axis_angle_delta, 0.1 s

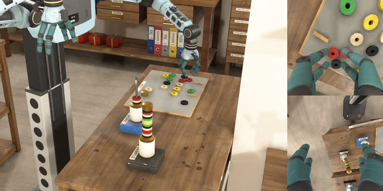R 343 -377 452, 0 0 -100, 0 100 0, 112, tips 19 -66 131, 19 66 131, -19 66 131, -19 -66 131. L 470 428 60, -1 -1 -100, -70 -71 1, 26, tips 19 21 131, 19 -21 131, -19 -21 131, -19 21 132. Base. Camera 1265 -1345 953, -45 76 -47, 85 52 1

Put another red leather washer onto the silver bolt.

right position: 0.0 0.0 0.0; thumb: 0.0 0.0 0.0; index: 0.0 0.0 0.0; middle: 0.0 0.0 0.0; ring: 0.0 0.0 0.0
left position: 0.0 1.1 -2.2; rotation: 0.46 -0.29 0.84 0.9; thumb: -0.1 0.1 0.0; index: 0.0 -0.1 0.0; middle: 0.0 0.0 0.0; ring: 0.0 0.1 0.0
base: 0.0 0.0 0.0
